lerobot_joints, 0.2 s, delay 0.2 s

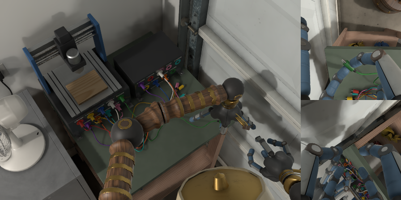R joints 107 70 -134 136 -10 -34 -43, 545 -349 898, 85 17 -50, -34 90 -27, 61, tips 0 -40 179, 41 0 179, 0 41 179, -40 0 179. L joints -2 74 -86 72 74 -88 60, 665 -207 904, 0 0 -100, -97 24 0, 9, tips 0 10 163, 130 0 171, 0 -19 162, -128 0 172. Torso joints 354. Base. Camera 4 114 2301, 50 -2 -87, -9 -100 -3
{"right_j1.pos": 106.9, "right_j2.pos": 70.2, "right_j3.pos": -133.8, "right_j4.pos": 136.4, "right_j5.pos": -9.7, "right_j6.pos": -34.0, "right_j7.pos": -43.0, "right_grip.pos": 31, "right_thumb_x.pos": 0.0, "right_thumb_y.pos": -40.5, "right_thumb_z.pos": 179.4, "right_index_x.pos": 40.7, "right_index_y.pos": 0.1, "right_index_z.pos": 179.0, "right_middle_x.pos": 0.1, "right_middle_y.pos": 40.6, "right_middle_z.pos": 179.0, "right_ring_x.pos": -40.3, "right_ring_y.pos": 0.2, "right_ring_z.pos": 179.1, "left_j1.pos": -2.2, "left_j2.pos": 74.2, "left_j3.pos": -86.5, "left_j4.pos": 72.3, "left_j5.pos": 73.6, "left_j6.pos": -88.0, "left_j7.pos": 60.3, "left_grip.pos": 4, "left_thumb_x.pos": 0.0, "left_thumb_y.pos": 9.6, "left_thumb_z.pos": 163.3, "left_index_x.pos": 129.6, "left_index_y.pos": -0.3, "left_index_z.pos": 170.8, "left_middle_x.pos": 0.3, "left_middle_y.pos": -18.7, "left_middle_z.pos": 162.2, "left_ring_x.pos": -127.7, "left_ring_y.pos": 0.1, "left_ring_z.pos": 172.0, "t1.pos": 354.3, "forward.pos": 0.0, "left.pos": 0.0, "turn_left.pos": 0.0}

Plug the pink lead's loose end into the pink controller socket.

{"right_j1.pos": 106.9, "right_j2.pos": 70.2, "right_j3.pos": -133.8, "right_j4.pos": 136.4, "right_j5.pos": -9.8, "right_j6.pos": -34.0, "right_j7.pos": -43.0, "right_grip.pos": 32, "right_thumb_x.pos": 0.0, "right_thumb_y.pos": -39.7, "right_thumb_z.pos": 178.7, "right_index_x.pos": 40.8, "right_index_y.pos": 0.1, "right_index_z.pos": 178.9, "right_middle_x.pos": 0.1, "right_middle_y.pos": 41.2, "right_middle_z.pos": 179.4, "right_ring_x.pos": -40.6, "right_ring_y.pos": 0.2, "right_ring_z.pos": 179.2, "left_j1.pos": -3.5, "left_j2.pos": 70.8, "left_j3.pos": -88.1, "left_j4.pos": 69.5, "left_j5.pos": 71.0, "left_j6.pos": -84.7, "left_j7.pos": 58.7, "left_grip.pos": 0, "left_thumb_x.pos": 0.0, "left_thumb_y.pos": 4.8, "left_thumb_z.pos": 159.5, "left_index_x.pos": 129.9, "left_index_y.pos": -0.3, "left_index_z.pos": 170.5, "left_middle_x.pos": 0.3, "left_middle_y.pos": -13.1, "left_middle_z.pos": 159.0, "left_ring_x.pos": -129.8, "left_ring_y.pos": 0.2, "left_ring_z.pos": 170.3, "t1.pos": 354.8, "forward.pos": 0.0, "left.pos": 0.0, "turn_left.pos": 0.0}
